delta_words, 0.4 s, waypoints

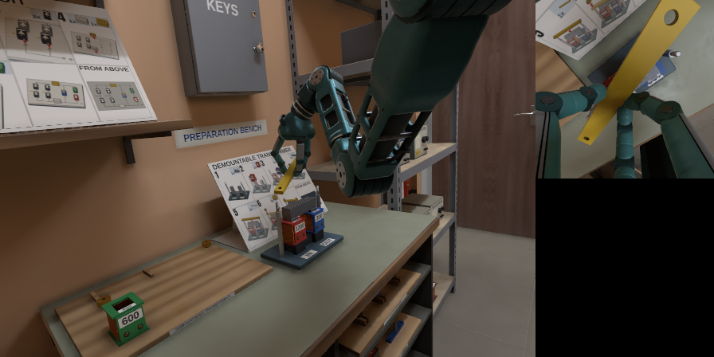R 61 149 811, -9 98 17, 92 14 -36, 13, tips 0 -32 151, 5 3 152, -5 3 152. Base. Camera 1203, -2 20 98, 99 11 0

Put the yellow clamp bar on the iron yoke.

R right 14 down 37 near 10 tipnear 15 cw 20 tipleft 6 open 13t500524490i470482474m529484475 B500500500
